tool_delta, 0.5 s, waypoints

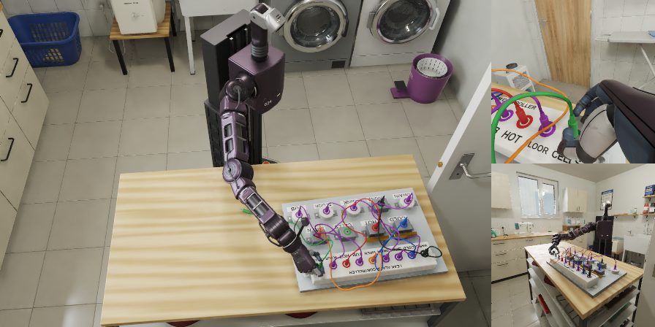R 211 1346 617, 70 71 10, 15 -2 -99, 10, tips 14 23 91, 14 55 92, 5 36 62, -8 34 53, -18 33 49. Base. Camera 1427, -2 79 61, 100 3 0

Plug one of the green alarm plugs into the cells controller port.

R505500495500500500498t500501499i500499500m500500500r500500502l500500500 B500500500
